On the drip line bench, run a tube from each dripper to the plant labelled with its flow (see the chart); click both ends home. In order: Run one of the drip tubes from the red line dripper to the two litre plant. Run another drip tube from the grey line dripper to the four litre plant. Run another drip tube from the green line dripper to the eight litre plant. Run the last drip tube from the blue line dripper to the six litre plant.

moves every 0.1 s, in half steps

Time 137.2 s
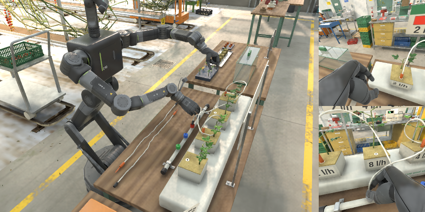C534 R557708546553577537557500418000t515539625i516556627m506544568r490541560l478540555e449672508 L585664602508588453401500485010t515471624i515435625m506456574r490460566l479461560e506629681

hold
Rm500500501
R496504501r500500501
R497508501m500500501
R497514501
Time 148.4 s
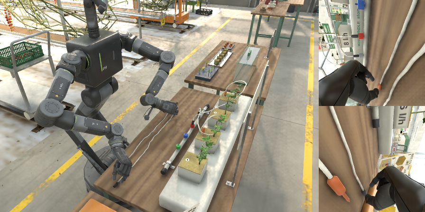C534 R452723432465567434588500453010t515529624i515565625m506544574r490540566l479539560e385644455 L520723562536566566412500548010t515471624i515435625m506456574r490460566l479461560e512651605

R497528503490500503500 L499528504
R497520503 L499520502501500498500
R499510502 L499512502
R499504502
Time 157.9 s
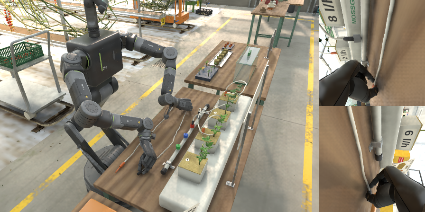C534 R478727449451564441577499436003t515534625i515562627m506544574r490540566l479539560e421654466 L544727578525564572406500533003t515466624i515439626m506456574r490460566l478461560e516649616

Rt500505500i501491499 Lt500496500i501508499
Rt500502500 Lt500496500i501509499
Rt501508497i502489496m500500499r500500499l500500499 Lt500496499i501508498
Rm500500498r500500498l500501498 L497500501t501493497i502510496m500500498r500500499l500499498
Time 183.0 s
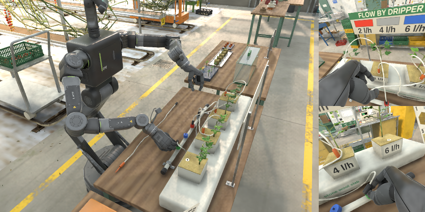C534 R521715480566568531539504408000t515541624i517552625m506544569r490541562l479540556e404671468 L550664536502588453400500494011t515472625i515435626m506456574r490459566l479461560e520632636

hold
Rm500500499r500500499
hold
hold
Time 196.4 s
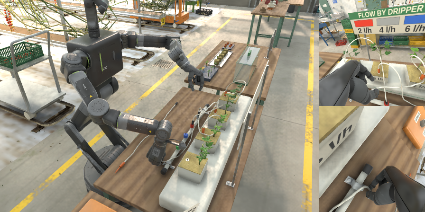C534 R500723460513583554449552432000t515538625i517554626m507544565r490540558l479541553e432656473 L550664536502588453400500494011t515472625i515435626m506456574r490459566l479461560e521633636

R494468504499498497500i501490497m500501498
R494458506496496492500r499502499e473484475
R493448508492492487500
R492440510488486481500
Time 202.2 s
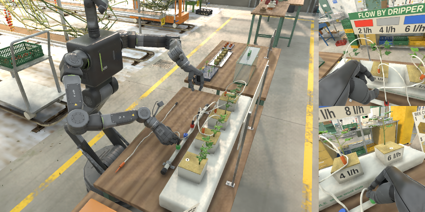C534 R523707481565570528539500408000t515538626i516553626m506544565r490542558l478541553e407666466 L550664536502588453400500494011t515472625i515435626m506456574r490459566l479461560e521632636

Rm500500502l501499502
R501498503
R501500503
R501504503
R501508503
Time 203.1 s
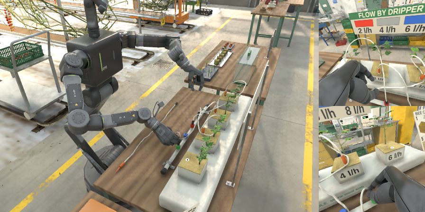C534 R524708482566570528539500408000t515539625i516554626m506544567r490542560l479540554e408666466 L550664536502588453400500494011t515472625i515435626m506456574r490459566l479461560e521632636

Rt501514496i502488496m500500498r500501498l500501498
Ri502487495m500500497r500501497
Rt501515495i502486495l500501498
R494508500503500499500t502521492i503479492
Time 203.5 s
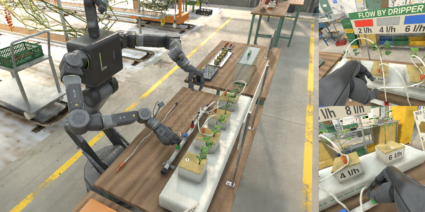C534 R524708482566570528539500408000t515539626i517554626m506544564r490543557l479541552e408666466 L550664536502588453400500494011t515472625i515435626m506456574r490459566l479461560e521633636

R492508497506500494500t502528488i504472487e489500496
R489508494510500491500t503529487m500501499e482502496
R487510493512500491500t503530486i505472486
R489514494511500493500t502527488i504475488r499501499
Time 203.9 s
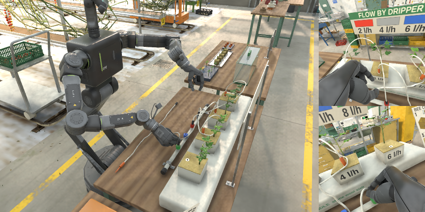C534 R523708481570564532539503408000t515540625i517551626m506545563r490543557l478542551e405667466 L550664536502588453400500494011t515472625i515435626m506456574r490459566l479461560e521632636

R492520497t502522492i503481492r499500500
R494522500t501516495i502487495m500499501l500500501
R493520502499502502500t501511496i501492497m500499503r500499502l501499502
Rt501512496i501490497m500499504r500499503l501499503
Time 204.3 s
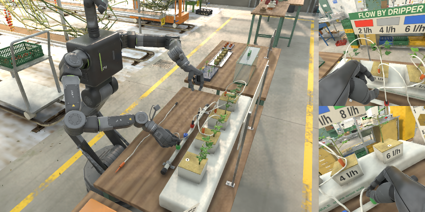C534 R523708480572561533539504408000t515540626i517552626m506544564r490542557l478541552e404668466 L550664536502588453400500494011t515472625i515435626m506456574r490459566l479461560e520632636

R495520502t501513496i501489496
Rt501515495i502487495m500500502
Rt501517494i502487495
Rt501519494i502485494
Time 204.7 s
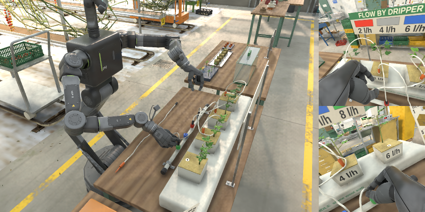C534 R523708480572561533539504408000t517539626i519551625m506544568r490542560l479541554e404668466 L550664536502588453400500494011t515472625i515435626m506456574r490459566l479461560e521633636

Rt500521493i501484493
hold
Rt498523492i498482492m500500499r500500499l500500499
Rt501524492i502480492
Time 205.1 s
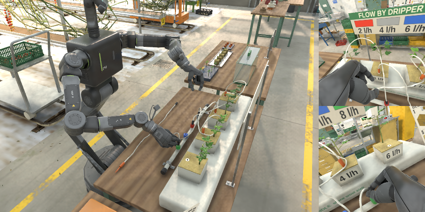C534 R523708481572561533539504408000t515539626i517551625m506544568r490542560l479541554e404668466 L550664536502588453400500494011t515472625i515435626m506456574r490459566l479461560e520632636

Rt502525491i504479491m500500498
R493526502t502525491i504477490r500500499l500500499
R493530502t501523491i503479490
Rt501517494i502484494
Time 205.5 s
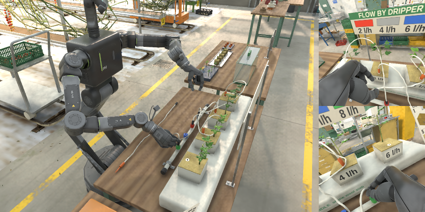C534 R523709481572561533539504408000t515541626i517552626m506544566r490542558l478541553e404668466 L550664536502588453400500494011t515472625i515435626m506456574r490459566l479461560e520633636

Rt500512496i501489496m500500501r500500501l501500501
hold
Rm500500503r500499503l501499502
hold
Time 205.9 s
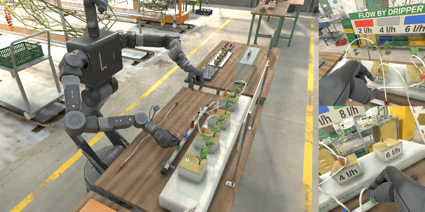C534 R523709481572561533539504408000t515540626i517551626m506544567r490541560l479540554e404668466 L549664536502588453400500494011t515472625i515435626m506456574r490459566l479461560e520633636

hold
R494530500
R494534500
hold
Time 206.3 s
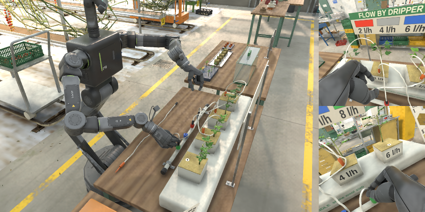C534 R523709481572561533539504408000t515539626i517551625m506544569r490541561l479539555e404669467 L549664536502588453400500494011t515472625i515435626m506456574r490459566l479461560e520632636

hold
hold
R494536500
R492540499
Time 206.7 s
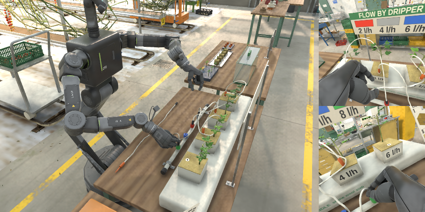C534 R523709481573560533539503408000t515539626i517551625m506544569r490541561l479539555e403669467 L549664536503588453400500494011t515472625i515435626m506456574r490459566l479461560e520633636

hold
hold
hold
hold
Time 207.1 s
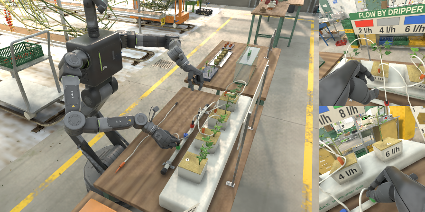C534 R522710481573560533539503408000t515539626i517551625m506544569r490541561l479539555e403669467 L549664536503588453400500494011t515472625i515435626m506456574r490459566l479461560e520633636

R496522499
R498512499
R500500500
R500492500
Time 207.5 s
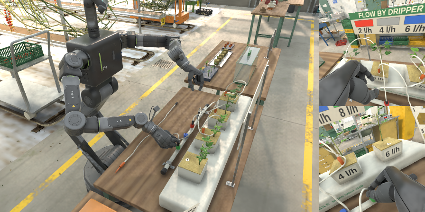C534 R522709481571562533539504408000t515539626i517551625m506544569r490541561l479539555e403669467 L550664536502588453400500494011t515472625i515435626m506456574r490459566l479461560e520633636

R500490500t501515495i502489496m500500501l500500501
Rt501514496i502490497
hold
hold
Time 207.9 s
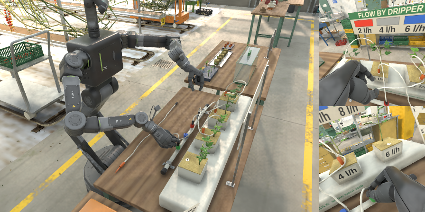C534 R522709481571563533539505408000t515539626i517552626m506544570r490541561l478539556e404668466 L550664535502588453400500495011t515472625i515435626m506456574r490459566l479461560e521632636

hold
R499498502500500500500
hold
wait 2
Rt500512497i501490497r500500501 L493500513504502499500
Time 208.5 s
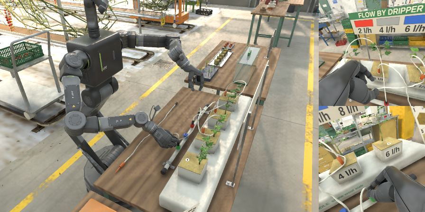C534 R522709481571563533539505408000t515540626i517552626m506544570r490541562l478539556e404668466 L550664536502588453400500495011t515472625i515435626m506456574r490459566l479461560e521632636

Rt500504498i500498499m500499502r500500502l501500501 L489504526510504497500
R500494500t500494499i499508500m500499504r500499503l500500502 L479508548517508495500
R499492497t500490498i498513500m500500504r500499503l501499503 L471512564523512495500
R494488498t500491498i498513498r500500502l500500502 L460514583530516494500
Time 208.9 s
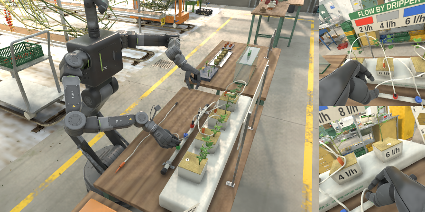C534 R522709480571563533539505408003t515533625i516560626m506543573r490540565l479539558e404668466 L545667546502593464400503501011t515472625i515435626m506456574r490459566l479461560e520632641

R486486497i498509499r500500502l500500502 L454518594532518492500
R479476495498500499500t500497500i499503500 L451520602537520492500e489482566
R474462489497498501500 L452522600537520492500e487480561
R474440489494496504500 L453526596539520493500
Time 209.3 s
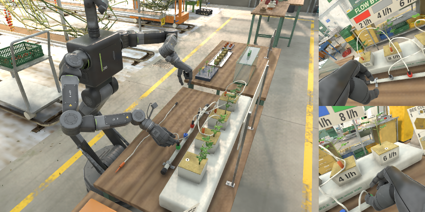C534 R518703479570563533539504408011t515528624i515566626m506544574r490540566l478539560e400666464 L536671566505599487401507515011t515472625i515435626m506456574r490459566l479461560e518629654

R476418489493494508500i500499500 L455532592539520493500
R479400493490494511500e496434471 L460546581539520493500
R483386494486492514500 L465562568537520492500
R485382495484490516500 L471584553537520492500
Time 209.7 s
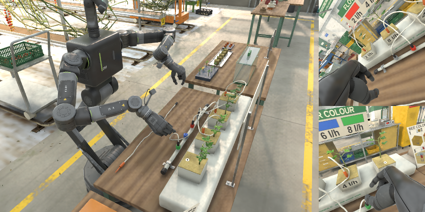C534 R514683477563571530543500410011t515529624i515565625m506544574r490540566l478539560e399654458 L529682582511599511405507531011t515472625i515435626m506456574r490459566l479461560e515629662

R480388495485490518500 L477598541536518494500
R471406492483488519500 L480604533536518494500e505534479
R457430491480488520500 L484598528534518493500e506532477
R439460487477486522500 L485584524530516494500e504532476
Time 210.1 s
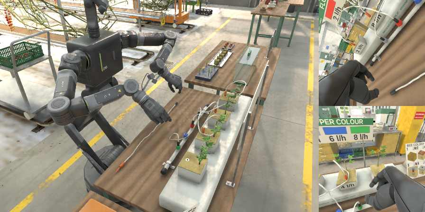C534 R507667475551582525550495414011t515529624i515565625m506544574r490540566l478539560e398643455 L526702589518593533410502543011t515472625i515435626m506456574r490459566l479461560e516636659

R424484486476484525500 L487564519521512495500e502526482
R414506484475484527500 L489540513514508496500
R411514483475484529500 L495520509
R409518482473484529500 L499506504503502499500
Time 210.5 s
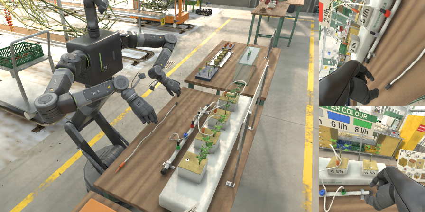C534 R490669471532594514561491421011t515529624i515565625m506544574r490540566l478539560e388637453 L525709592522589540412500548011t515472625i515435626m506456574r490459566l479461560e516640656

R408516484473482529500
R412520486473482529500
R415526487473484529500
R426540488473484529500
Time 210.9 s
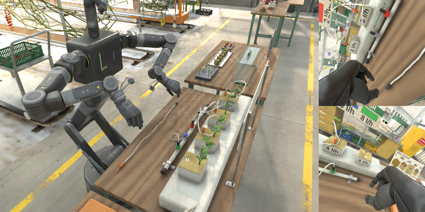C534 R472674467513599498571489431011t515529624i515565625m506544574r490540566l478539560e376634454 L525709592522589540412500548011t515472625i515435626m506456574r490459566l479461560e516640656

R439552491473484529500
R453570494473482529500e489506502
R463582495473482529500e506514502
R469592498473484529500e517520500
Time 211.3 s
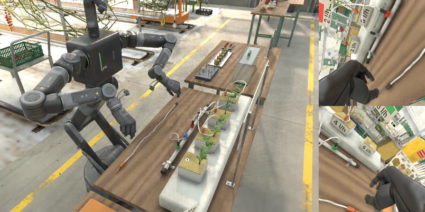C534 R462688465495598481581492441011t515529624i515565625m506544574r490540566l478539560e373635454 L525709592522589540412500548011t515472625i515435626m506456574r490459566l479461560e516640656

R473594499473484529500
R477586500476484525500
R479576499479486522500
R483556500483490517500
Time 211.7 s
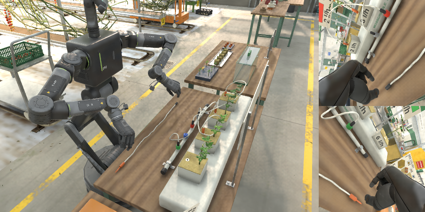C534 R457705464482592464587498451011t515529624i515565625m506544574r490540566l478539560e377640454 L525709592522589540412500548011t515472625i515435626m506456574r490459566l479461560e516640656

R487538502487494512500
R493520502
hold
hold
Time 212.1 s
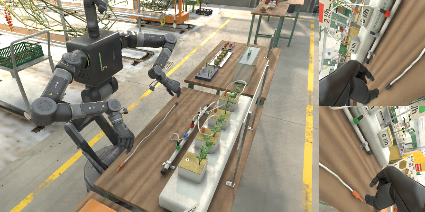C534 R456709464479589460588499452011t515529624i515565625m506544574r490540566l478539560e379643455 L525709592522589540412500548011t515472625i515435626m506456574r490459566l479461560e516640656

R500498500
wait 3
R499508502492500504500t500501500 L500510500508498496500t500499500i500501500
R499520502484500509500 L498522499516498491500
R499538502474498514500 L499538497526498486500
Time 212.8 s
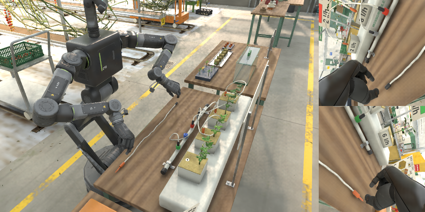C534 R456711464477587456588500452010t515529624i515565625m506544574r490540566l478539560e382645455 L525711592524586544412500547010t515471625i515436626m506456574r490459566l479461560e517642653

R499546502468500518500 L501546498533498484500
R499552502465500521500e569548516 L501552498536496481500
R501552503465500520500e567548520 L501552498534496482500
R499546502472498513500e551538518 L500546500526498486500
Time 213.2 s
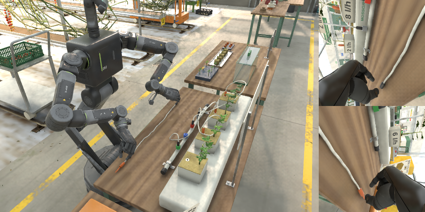C534 R455720463466571438588500453010t515529624i515565625m506544574r490540566l478539560e394654458 L525720592532571563411500545010t515471625i515436626m506456574r490459566l479461560e517650638

R499540504481500510500 L499538502518498491500
R497530501 L499530502508500494500
R499522502497500501500 L499522502
R499512502 L499512502
